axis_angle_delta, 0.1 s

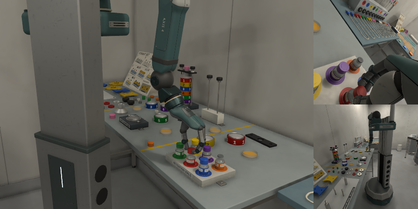R 4 -427 79, 0 0 -100, -17 -99 0, 18, tips 15 29 125, 24 62 125, 6 63 125. Base. Camera -742 -731 444, 83 48 -27, 51 -86 1

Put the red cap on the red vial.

position: 0.0 0.0 -0.6; gripper: 0.4; thumb: 0.0 0.2 0.0; index: 0.0 -0.1 0.0; middle: 0.0 -0.1 0.0
base: 0.0 0.0 0.0
